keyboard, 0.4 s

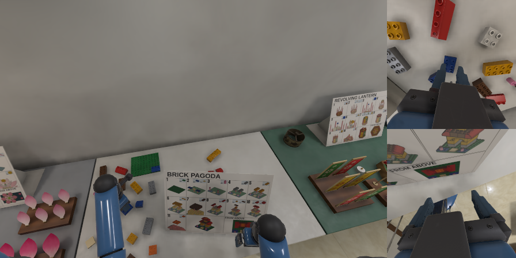R 221 773 122, 0 100 0, 100 0 -3, 94. L -321 814 272, 0 100 0, -79 0 61, 28. Base. Camera 852, 0 73 68, 100 0 0

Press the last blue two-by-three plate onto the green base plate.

L> d4 f18 s3
